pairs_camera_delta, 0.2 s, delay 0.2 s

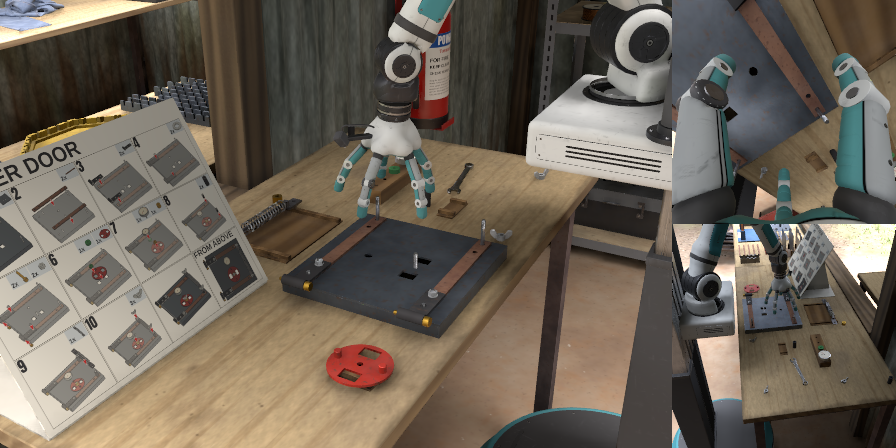R 94 -58 1430, -4 88 48, 53 -39 75, 158, tips 0 -90 146, 86 -28 146, 52 73 147, -52 72 147, -86 -28 147. Base. Camera 704, -3 -90 -44

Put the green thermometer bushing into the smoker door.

position x=+6 y=-18 z=+49 rotation rx=-0.4 ry=+1.2 rz=-0.1 grip=-5 thumb thumb_x=+0 thumb_y=+8 thumb_z=+0 index index_x=-7 index_y=+3 index_z=+0 middle middle_x=-3 middle_y=-5 middle_z=-1 ring ring_x=+4 ring_y=-5 ring_z=+0 little little_x=+6 little_y=+2 little_z=+0 | base forward=+0 left=+0 turn_left=+0.0
